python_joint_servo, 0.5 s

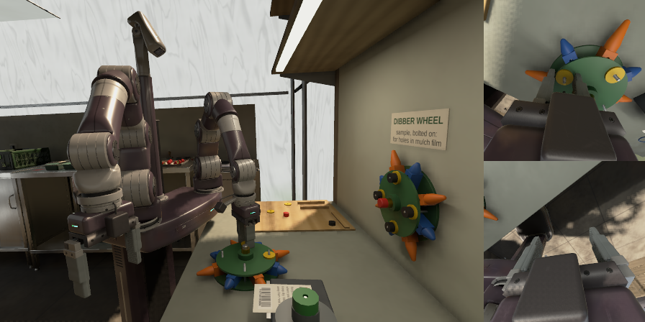R joints 52 -18 41 109 0 49 -52, 229 -402 147, 1 0 -100, 0 -100 0, 94. L joints -39 15 30 101 0 34 92, 337 -36 49, 0 0 -100, 80 -61 0, 37. Torso joints 614. Base. Camera 634 -662 403, -43 89 -15, 90 43 -4
right.servo_j([0.901, -0.319, 0.707, 1.898, 0.004, 0.847, -0.904])
right.gripper.move(0.094)
left.servo_j([-0.683, 0.258, 0.530, 1.764, -0.002, 0.593, 1.605])
left.gripper.move(0.037)
torso.move(0.614)
base.move(0.000, 0.000, 0.000)

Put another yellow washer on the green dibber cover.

right.servo_j([0.901, -0.319, 0.707, 1.898, 0.004, 0.847, -0.905])
left.servo_j([-0.683, 0.235, 0.513, 1.770, -0.003, 0.626, 1.606])
left.gripper.move(0.041)
